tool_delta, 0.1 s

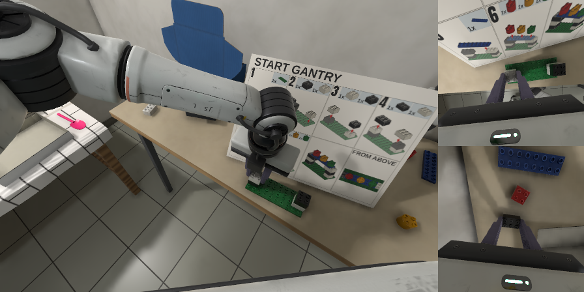R 555 470 407, -13 99 10, -62 0 -79, 46. L 103 444 252, 8 99 15, 85 1 -52, 30. Base. Head -6 52. Camera 1291, 0 78 62, 100 0 0

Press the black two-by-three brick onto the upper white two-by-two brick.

R500502493500500500470 L500500501500500500518 B500500500
